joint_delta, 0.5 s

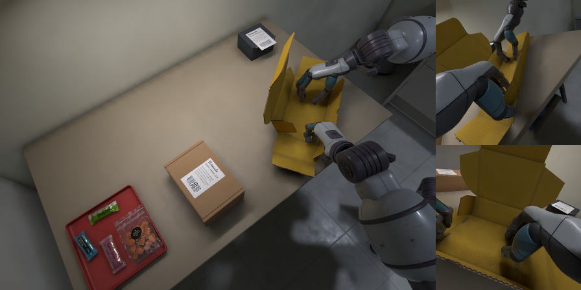R joints 52 43 -39 106 34 -56 52, 746 -168 24, 9 35 -93, 100 -3 9, 24, tips 23 37 152, 30 83 154, 6 81 152. L joints 63 37 -51 104 61 -57 -12, 694 37 32, 8 -10 -99, -50 85 -12, 45, tips 22 -25 153, 30 -91 155, 6 -90 154. Torso joints 470. Base. Camera 867 478 776, 18 -42 -89, -95 -31 -4

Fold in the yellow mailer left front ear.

R497497497491504507497505t498496501i500500500m499503503 L584435473359730414164499t499499500i500500500m500500500 B500500500
